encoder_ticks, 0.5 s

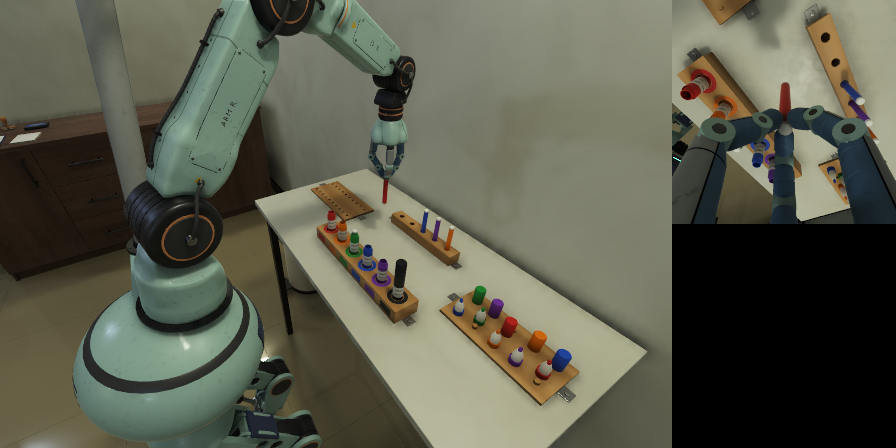R joints -14 23 90 -2 58 75, 495 125 213, 0 1 -100, 50 -87 0, 7, tips 0 -10 146, 10 6 146, -11 6 146. Torso joints 252. Base. Camera -7 -508 609, 39 72 -58, 87 -49 -2
1889,2307,3076,2023,2709,2901,7,0,-10,146,10,6,146,-11,6,146,252,0,0,2048

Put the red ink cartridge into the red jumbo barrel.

1785,2177,3297,2004,2627,3018,0,0,2,140,-5,-2,137,4,-2,137,252,0,0,2048
